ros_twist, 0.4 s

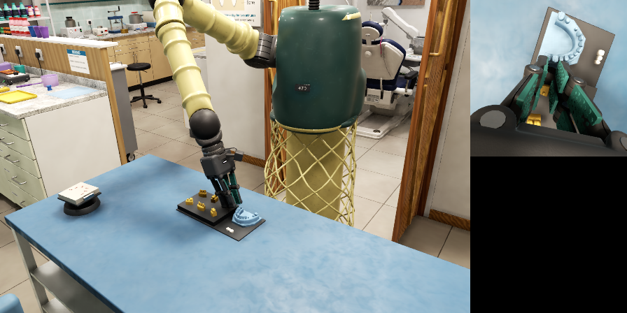R 784 -66 46, 10 33 -94, 96 -27 0, 14. Camera 1625 325 611, -83 -37 -42, -39 92 -4

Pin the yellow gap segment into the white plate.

twist: {linear: {x: 0.000, y: -0.012, z: 0.114}, angular: {x: 0.00, y: 0.01, z: 0.13}}
gripper: {position: 0.010}
